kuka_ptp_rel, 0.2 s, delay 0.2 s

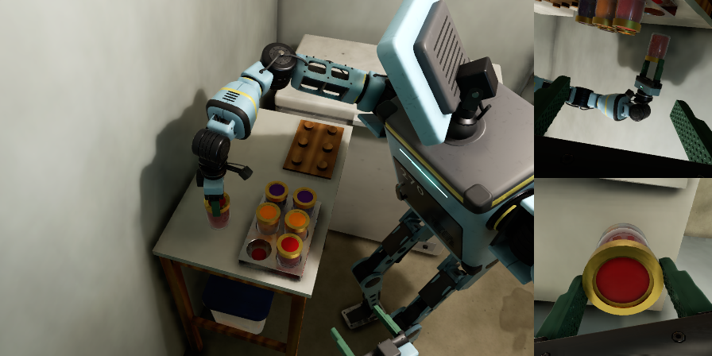R joints 133 36 -115 80 106 -79 62, 588 -262 166, 1 -1 -100, 39 92 -1, 69. L joints 114 71 -108 108 -6 49 76, 443 198 194, 2 -98 -20, 100 2 0, 100. Torso joints 429. Base. Camera 777 439 1054, -29 -60 -74, -90 43 1

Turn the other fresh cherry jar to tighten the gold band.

R: PTP_REL {A1 0.45, A2 -0.14, A3 2.56, A4 4.03, A5 -0.52, A6 -1.10, A7 -20.20}
R: GRIP(57.9)
L: PTP_REL {A1 0.26, A2 0.12, A3 0.04, A4 0.21, A5 -0.10, A6 -0.07, A7 0.22}
SET_torso({t1 -1.0})
